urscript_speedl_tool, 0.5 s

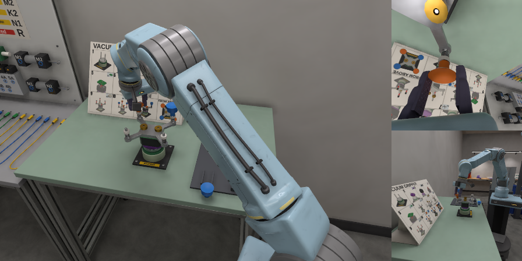R -204 476 723, -11 98 18, -84 1 -54, 38. Base. Camera 651, 1 62 78, 100 -2 0

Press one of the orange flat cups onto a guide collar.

speedl(in_tool([0.001, 0.000, 0.004, -0.02, -0.01, 0.00]), a=5)
rq_move(68)
set_base([0.000, 0.000, 0.000])
